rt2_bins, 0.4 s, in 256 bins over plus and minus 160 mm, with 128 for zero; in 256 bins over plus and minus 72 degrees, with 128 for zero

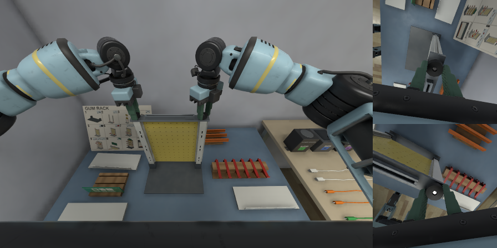R 494 -68 407, 0 0 -100, 64 -77 0, 31. L 495 195 408, -1 0 -100, 100 5 -1, 29. Base. Head 0 43. Camera 121 0 709, 73 0 -69, 0 -100 0

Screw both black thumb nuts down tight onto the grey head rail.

0 129 128 128 128 129 44 254 128 128 128 128 128 49 254 128 128 128 128 128
